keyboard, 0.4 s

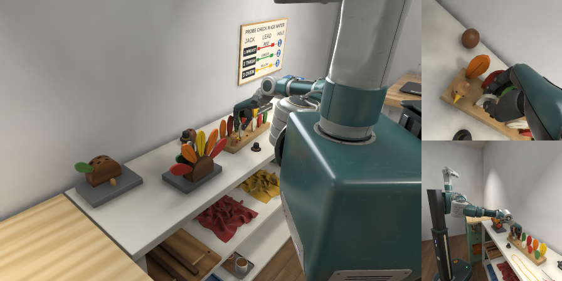R 127 530 1087, -4 100 3, -81 -5 59, 3, tips 15 36 124, 24 55 126, 6 55 126, -9 40 61, -21 40 54. Base. Camera 619, 0 48 88, 100 0 0

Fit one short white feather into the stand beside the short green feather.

> a28 r67 s17 i1 l1 x3 ring 0 1 -3 little -1 0 -2
